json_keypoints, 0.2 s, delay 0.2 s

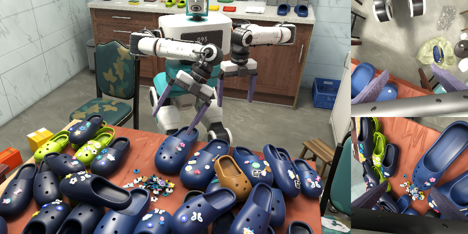R 603 -271 161, 12 -56 -82, 32 81 -50, 122. L 480 23 133, 1 0 -100, 1 100 0, 120. Camera 1475 -512 732, -82 24 -52, 28 96 0
{"right": {"points": [589.2, -204.3, 260.0, 580.8, -328.2, 196.7, 625.6, -213.8, 125.8]}, "left": {"points": [479.1, 22.9, 253.1, 480.2, 92.5, 132.9, 479.3, -47.2, 133.2]}}

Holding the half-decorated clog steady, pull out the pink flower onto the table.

{"right": {"points": [595.4, -193.5, 247.1, 598.4, -288.2, 166.0, 619.8, -233.5, 131.6]}, "left": {"points": [469.7, 10.9, 246.9, 492.6, 33.9, 126.7, 484.9, -32.1, 131.0]}}
